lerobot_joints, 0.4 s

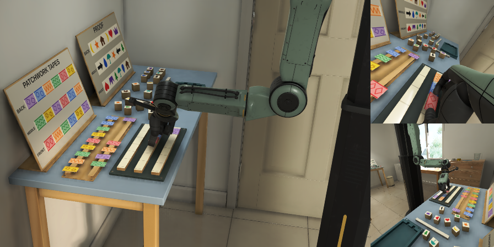R joints -16 -3 94 -38 -81 98, 523 -4 825, 22 5 -97, 26 -96 1, 21, tips 22 29 129, 23 84 130, 8 53 84, -13 49 74. Torso joints 772. Base. Camera -183 1212 1565, 40 -81 -43, -89 -45 3
{"j1.pos": -15.9, "j2.pos": -3.2, "j3.pos": 93.8, "j4.pos": -38.2, "j5.pos": -80.6, "j6.pos": 97.9, "grip.pos": 18, "thumb_x.pos": 21.9, "thumb_y.pos": 28.6, "thumb_z.pos": 128.6, "index_x.pos": 22.5, "index_y.pos": 83.7, "index_z.pos": 130.3, "middle_x.pos": 7.8, "middle_y.pos": 52.6, "middle_z.pos": 83.7, "ring_x.pos": -13.5, "ring_y.pos": 49.4, "ring_z.pos": 74.4, "t1.pos": 771.7, "forward.pos": 0.0, "left.pos": 0.0, "turn_left.pos": 0.0}

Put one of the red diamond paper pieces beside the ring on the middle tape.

{"j1.pos": -16.2, "j2.pos": -1.8, "j3.pos": 91.1, "j4.pos": -38.3, "j5.pos": -81.5, "j6.pos": 98.8, "grip.pos": 16, "thumb_x.pos": 22.0, "thumb_y.pos": 29.2, "thumb_z.pos": 128.5, "index_x.pos": 22.5, "index_y.pos": 81.6, "index_z.pos": 129.5, "middle_x.pos": 7.8, "middle_y.pos": 52.6, "middle_z.pos": 84.0, "ring_x.pos": -13.5, "ring_y.pos": 49.4, "ring_z.pos": 75.1, "t1.pos": 771.7, "forward.pos": 0.0, "left.pos": 0.0, "turn_left.pos": 0.0}
